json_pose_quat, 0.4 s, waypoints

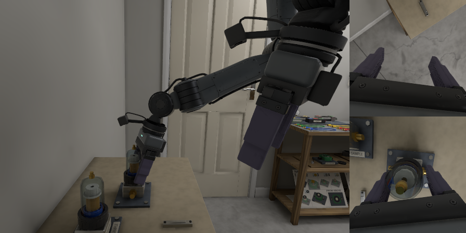R 405 -175 69, 33 10 -94, 28 -96 0, 73. L 202 116 253, 19 -17 -97, -67 -74 0, 94. Base. Camera 353 384 344, -9 -98 -19, -100 8 4
{"right": {"position": [0.405, -0.175, 0.069], "rotation": [0.026, -0.975, -0.139, -0.172], "gripper": 0.073}, "left": {"position": [0.202, 0.116, 0.253], "rotation": [0.044, 0.925, -0.359, 0.119], "gripper": 0.094}, "base": [0.000, 0.000, 0.000]}

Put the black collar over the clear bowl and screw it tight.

{"right": {"position": [0.408, -0.178, 0.069], "rotation": [0.056, -0.934, -0.313, -0.164]}, "left": {"position": [0.202, 0.116, 0.252], "rotation": [0.044, 0.924, -0.360, 0.119]}}
